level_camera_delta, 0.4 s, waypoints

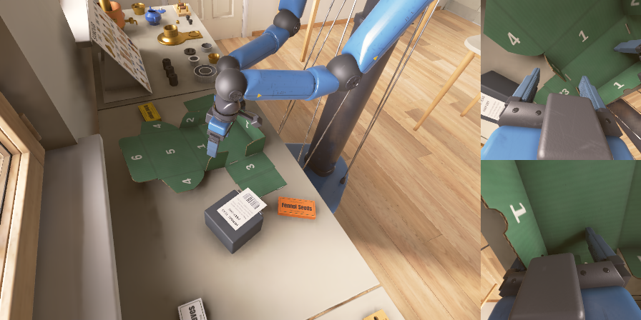R -9 695 777, 4 100 -5, -87 1 -50, 93. L -37 588 563, -15 98 10, 37 -4 93, 80. Base. Camera 710, 4 76 64, 100 -5 0

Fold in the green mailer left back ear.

R502510501501499496500 L493498488491560495500 B500501500
